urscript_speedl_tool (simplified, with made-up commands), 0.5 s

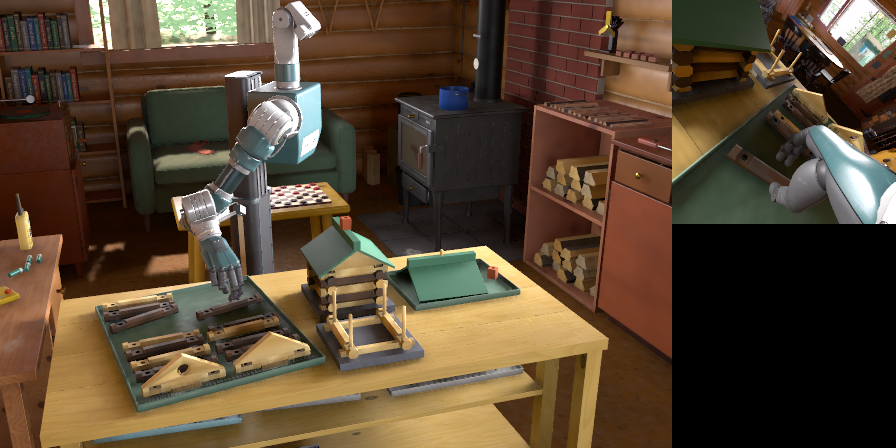R -272 756 1626, 1 100 1, 57 0 -82, 30, tips 15 24 124, 24 69 125, 6 69 125, -10 40 66, -22 39 60. Base. Camera 810, -1 34 94, 100 2 0

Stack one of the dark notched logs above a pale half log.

speedl(in_tool([0.000, 0.001, 0.001, 0.00, 0.00, 0.00]), a=5)
rq_move(190)
set_thumb([0.000, 0.007, -0.001])
set_index([0.000, -0.004, -0.001])
set_middle([-0.001, -0.006, -0.001])
set_ring([0.000, 0.000, -0.001])
set_little([-0.001, 0.002, 0.000])
set_base([0.000, 0.000, 0.000])
